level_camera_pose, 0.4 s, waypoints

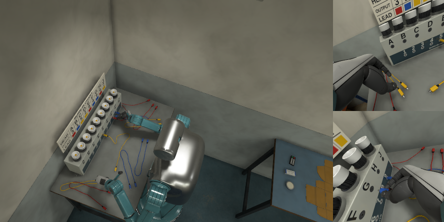R -160 1577 951, -86 51 1, 26 41 87, 1, tips 16 35 124, 16 56 125, 7 45 63. L -204 1591 463, 1 95 33, 98 5 -17, 12, tips 15 -28 124, 15 -66 125, 6 -44 74. Base. Camera 1726, 11 83 54, 99 -14 0
R460894488414551501526541587001t500500500i500500500m500500500 L449898366501595533598505483012t500500500i500500500m500500500 B500500500

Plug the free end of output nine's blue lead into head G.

R455895489414551504529542586000t504526489i505475488m500499500 Li499500500
